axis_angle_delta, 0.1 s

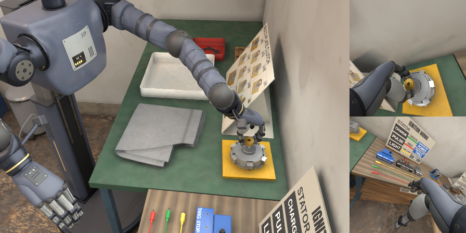R 416 -448 1052, 0 0 -100, 100 0 0, 96, tips 15 -12 123, 21 106 124, 4 106 125, -13 107 122, -28 104 102. L 719 65 953, 0 -1 -100, -70 -71 1, 27, tips 15 -25 124, 24 -66 125, 6 -67 125, -10 -43 56, -22 -42 51. Camera 892 -688 1705, -39 65 -65, 87 49 -4

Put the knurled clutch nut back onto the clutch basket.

right position: 0.0 0.1 0.0
left position: 0.3 0.3 0.0; rotation: 0.24 -0.03 0.97 1.9; gripper: 1.2; thumb: 0.1 -1.5 -0.4; index: -0.1 0.7 -0.2; middle: 0.0 0.8 -0.3; ring: 0.0 0.1 0.0; little: 0.0 0.0 0.0
